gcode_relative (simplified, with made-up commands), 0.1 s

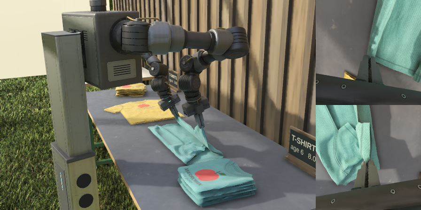R 423 -177 129, 26 -6 -96, 94 -22 27, 3. L 533 160 61, 43 -11 -90, -87 21 -44, 3. Base. Camera -521 -1296 673, 52 81 -29, 84 -55 -3

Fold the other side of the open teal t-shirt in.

T1 G91 G1 X-13.8 Y3.2 Z-9.7 A-0.4 B-1.4 C0.1 S0.7
T2 G91 G1 X-5.9 Y1.4 Z-3.3 A-0.3 B-2.0 C0.0 S0.9
